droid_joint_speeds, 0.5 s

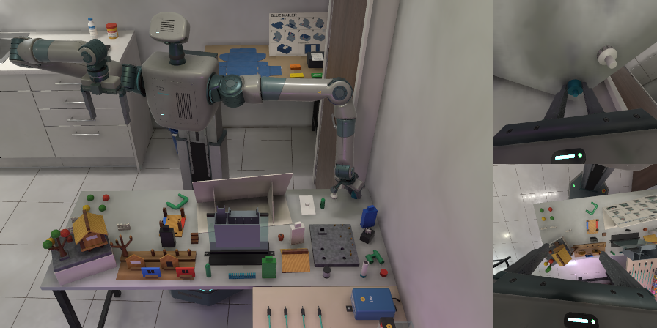R joints 129 34 -88 114 -51 97 -96, 425 -120 584, 0 0 -100, 0 100 0, 128. L joints 62 103 -132 93 -113 46 -22, -5 799 22, -43 25 -87, -51 -86 0, 37. Torso joints 810. Base. Camera 1633 743 1491, -74 -22 -63, -26 96 -2

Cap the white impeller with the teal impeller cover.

[0.00, 0.00, 0.00, 0.00, 0.00, 0.00, 0.00, 0.00, -0.14, 0.16, 0.48, 0.12, 0.15, 0.34, -0.17, 1.00, -0.001, 0.000, 0.000, 0.000]
